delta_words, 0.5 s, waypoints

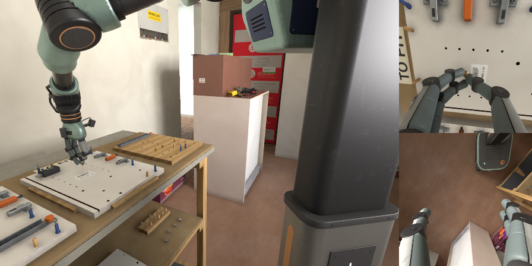R 601 113 923, 0 100 0, -99 0 -16, 126, tips 0 -75 146, 12 74 147, -12 74 147. L -425 313 711, -3 99 11, 88 7 -47, 0, tips 0 8 145, 12 -9 147, -12 -2 145. Base. Camera 393, 0 29 96, 100 0 0

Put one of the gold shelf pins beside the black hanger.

R right 0 L left 54 down 7 near 59 tipaway 0t500494497i500508497m500502499 B500500500
